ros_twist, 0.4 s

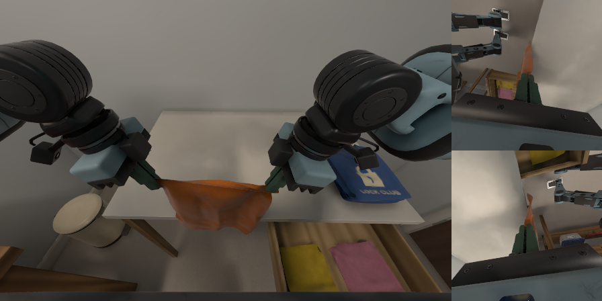R 371 -98 1013, 2 24 -97, -100 1 -2, 2. L 370 148 1025, -1 -26 -96, 100 0 -1, 2. Base. Head 0 46. Camera 202 0 1291, 70 0 -72, 0 -100 0

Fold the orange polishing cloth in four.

right_twist: {linear: {x: 0.096, y: -0.001, z: -0.067}, angular: {x: 0.01, y: 0.09, z: 0.00}}
right_gripper: {position: 0.005}
left_twist: {linear: {x: 0.100, y: -0.001, z: -0.072}, angular: {x: 0.00, y: 0.08, z: 0.00}}
left_gripper: {position: 0.000}
cmd_vel: {linear: {x: 0.000, y: 0.000}, angular: {z: 0.000}}
head: {pan: 0.00, tilt: 0.00}
